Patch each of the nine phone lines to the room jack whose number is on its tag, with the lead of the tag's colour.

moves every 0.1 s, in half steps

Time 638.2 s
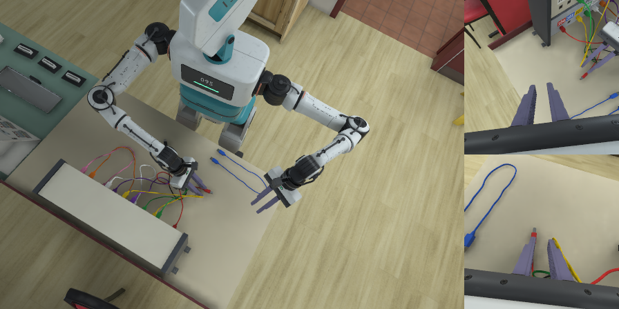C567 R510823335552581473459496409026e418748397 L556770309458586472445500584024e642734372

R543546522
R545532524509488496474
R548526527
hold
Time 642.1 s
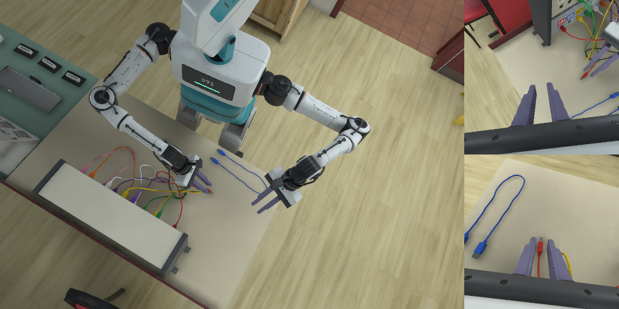C567 R516818338555581478463500407024e419746396 L557770308458586472445500583024e642733372

R500544500
R500552500
R500544500
R500526500500502500500
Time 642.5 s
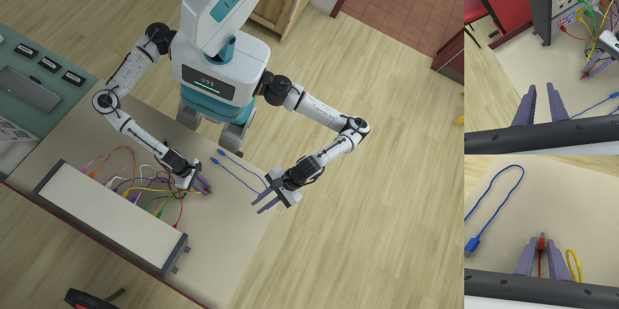C567 R516827338555581479463500407024e421752396 L557770308458586472445500583024e642734372

R500508500
hold
hold
R500504500500500500476
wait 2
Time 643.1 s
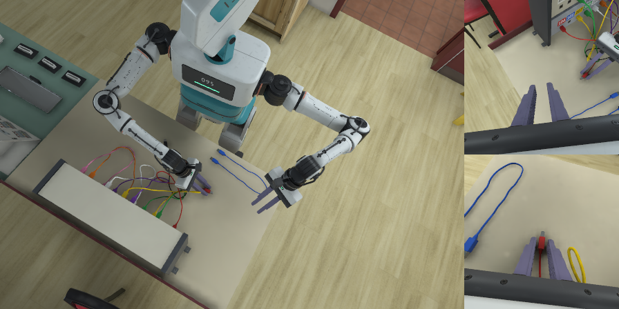C567 R516828338555581478462500407024e421753396 L557770308458586472445500583024e642733372

hold
hold
hold
hold
hold
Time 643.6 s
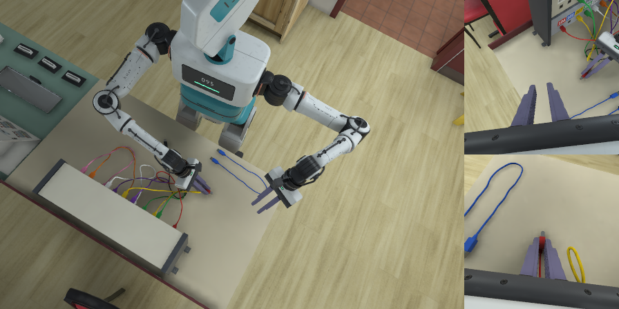C567 R516828338555581478462500407012e421753396 L557770308458586472445500583024e642733372

R480500509
R461490518e466484521
R459454517
R470416512502502500500
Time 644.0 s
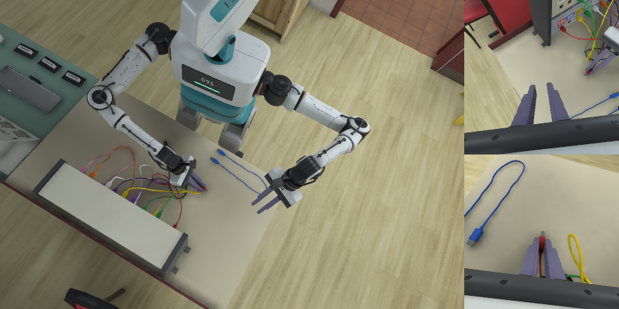C567 R509824341555581477462500407012e415749400 L557770308458586472445500583024e642733372

R478400510513514495500
R480400511526530487500e473452517
R484412508536542480500e476462519
R484422504539548474500e475472523
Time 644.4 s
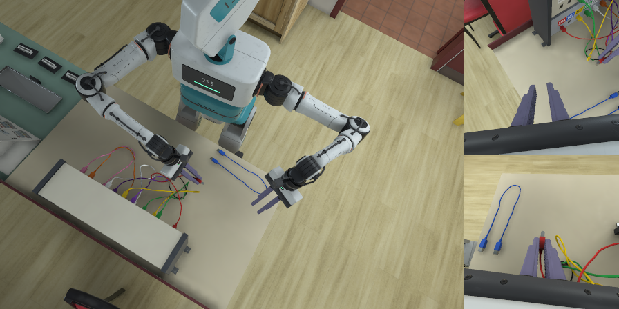C567 R505803343557580479445519419012e409739404 L557770308458586472445500583024e642733372

R483432498537552468500
R479438489536552464500
R471450483531552461500
R465458476527552458500
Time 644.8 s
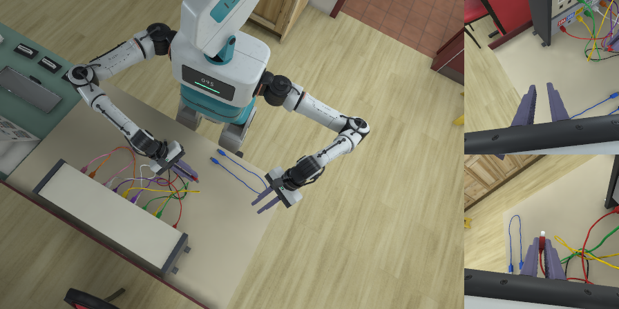C567 R500790341568569475429553454012e402738411 L557770308458586472445500583024e642734372

R462458473522552455500
R460458473517552452500e466518560
R457462470512552451500e467516564
R452470467508552450500
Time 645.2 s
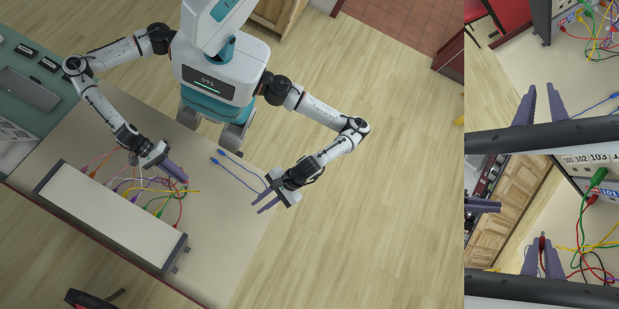C567 R491781335575548454442581490012e394742424 L557770308458586472445500583024e642733372

R446478464502552450500
R441482461498554451500
R436488459492554451500
R433494455486550452500
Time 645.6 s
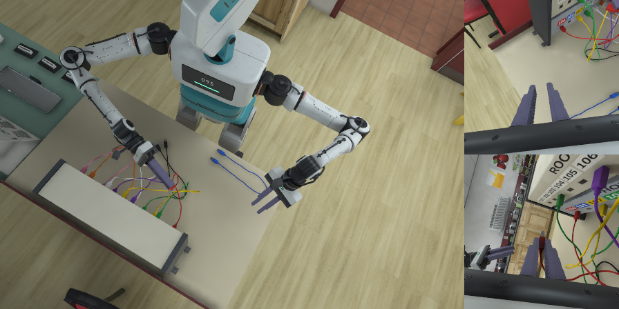C567 R479777327564521426476597506012e390743433 L557770308458586472445500583024e642733372

R438512450486546460500
R448528449486538469500
R464534456492522484500
R479532466497508495500
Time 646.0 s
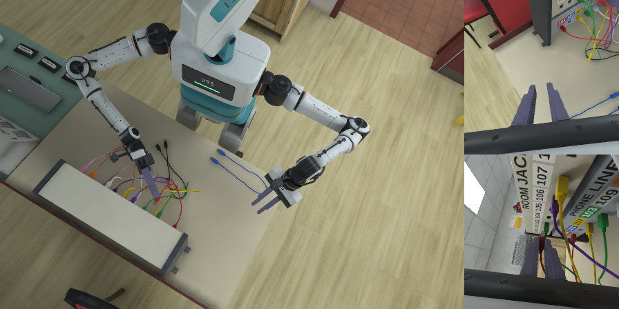C567 R468782316545500411500600500012e393754431 L557770308458586472445500583024e642733372

R489518482
R497506495
hold
hold
hold
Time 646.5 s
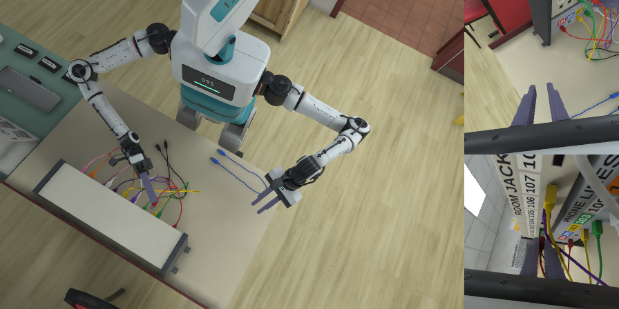C567 R466784314544500410500600500012e394756430 L557770308458586472445500583024e642733372

hold
R500498500
hold
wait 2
R493498489500504500500
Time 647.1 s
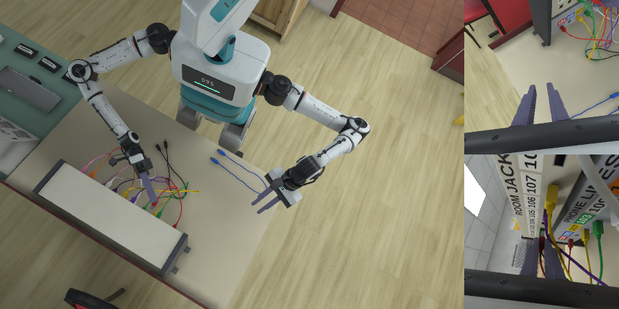C567 R466784314544500410500600500012e394755430 L557770308458586472445500583024e642733372

R486498477500508500500
R488498476
R492500484
R491500488
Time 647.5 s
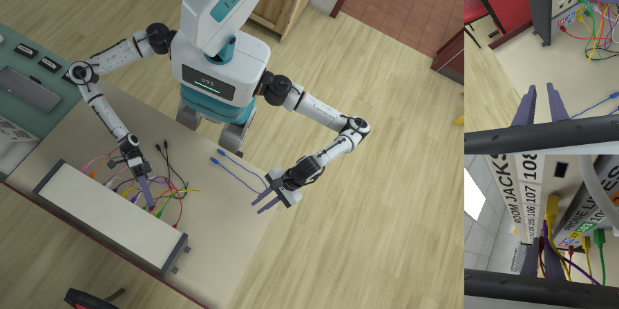C567 R464783310541500409500600500012e395756428 L557770308458586472445500583024e642733372

R491500488
R494500491
hold
hold
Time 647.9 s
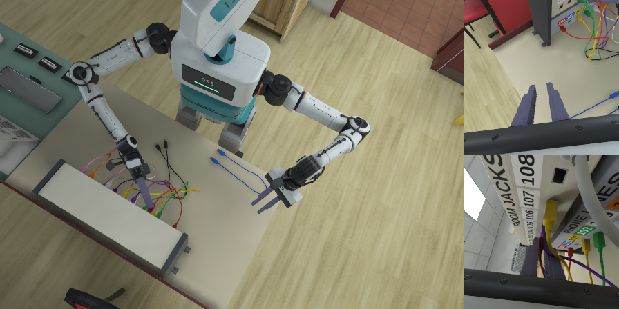C567 R463784309541500409500600500012e395756427 L557770308458586472445500583024e642733372

hold
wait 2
R493500487500502500500
R489500480
R486500477500502500500
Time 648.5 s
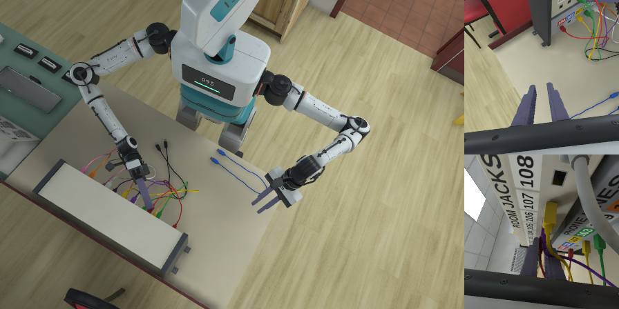C567 R463784308541500409500600500012e396756427 L557770309458586472445500583024e642733372

R485500473
R485498475500506500500
R489500480500508502500
R494500493502504501500
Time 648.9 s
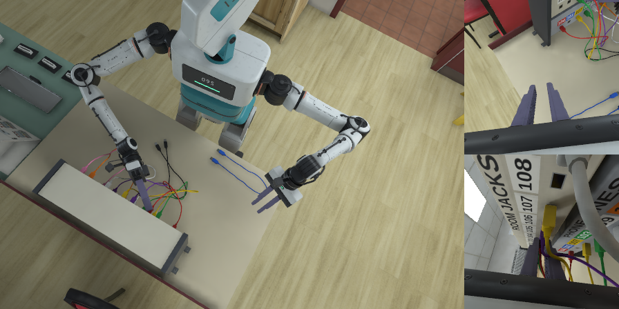C567 R462784307539500408500600500012e396757426 L557770309458586472445500583024e642733372

R499500502500498502500
R499500504
R501500504500498500500
hold
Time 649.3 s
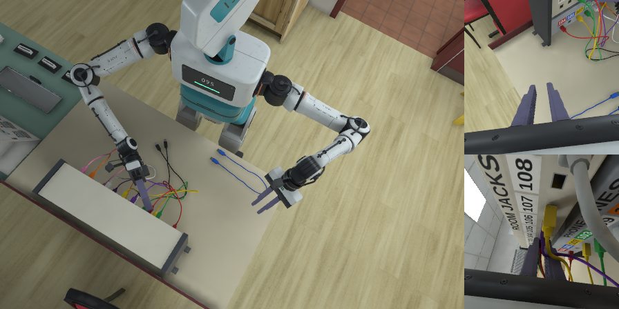C567 R462784307540499408500600500012e396757427 L557771308458586472445500583024e642733372

hold
R501500504502498500512
hold
hold
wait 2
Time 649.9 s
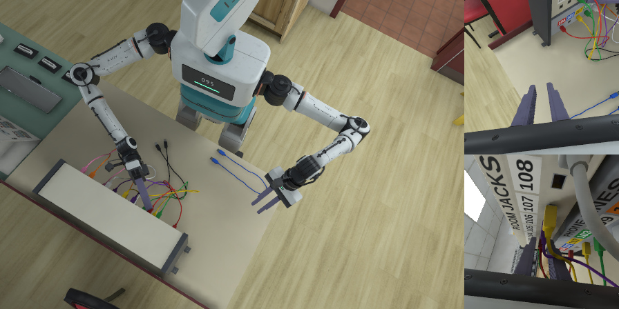C567 R462784307540500408500600500024e396757427 L557770308458586472445500583024e642733372

hold
R499498504
R489486523e486484520
R481472546500498502500e475472541
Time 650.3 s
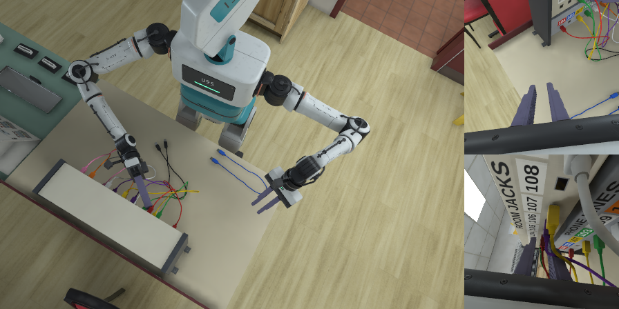C567 R461782311541500409500600501024e395755429 L557771308458586472445500583024e642733372

R483464570501488504500e468468568
R491464587502476508500e466454579
R501474584502470510500e474438560
R514490573503468512500
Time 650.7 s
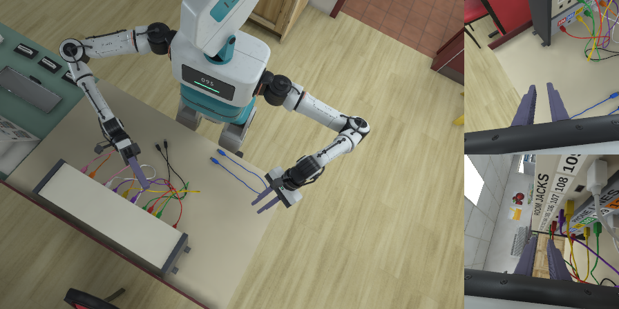C567 R459775328555504417494600501024e388745443 L557770308458586472445500583024e642734372

R525502564505468511500
R524506562505466511500
R525508566503458514500
R531514581501444520500
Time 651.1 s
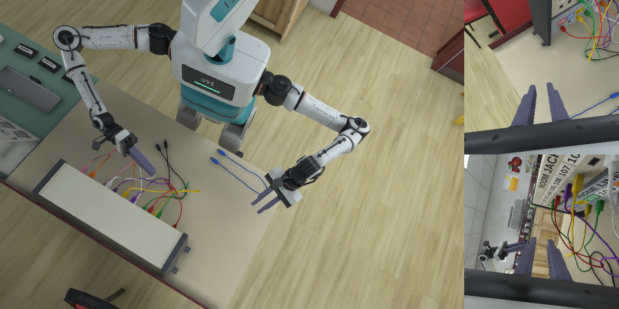C567 R464776342575512435484599500024e387731445 L557770308458586472445500583024e642734372

R534522593500430525500e511450468
R528528592499424527500e511478462
R520532586497422528500e512498451
R515528577491422529500e519504435
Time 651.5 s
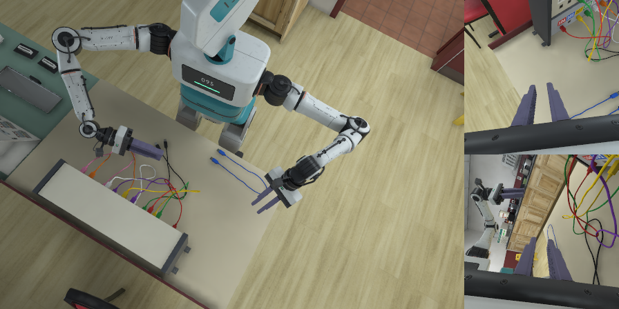C567 R469781361594528482469594484024e389725438 L557770308458586472445500583024e642733372

R511524569488422526500e525500428
R508522564485424522500e532496422
R504522557480424519500
R501524551478424518500
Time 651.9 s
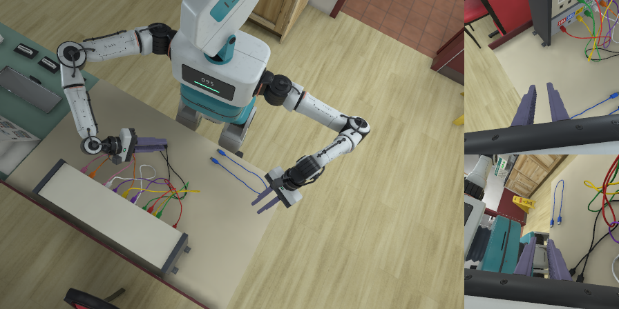C567 R471786374584545530472584453024e396724422 L557770308458586472445500583024e642733372

R497524546477426514500
R494522541476426510500
R490524535475426506500
R489524530474426503500
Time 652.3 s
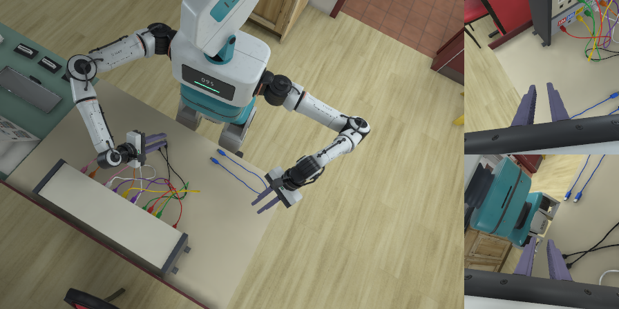C567 R469791383555558560500571430024e406723408 L557770308458586472445500583024e642733372

R488526526473428501500
R486526520472428497500
R486524516473426492500e536488470
R485524514476426487500e530488478
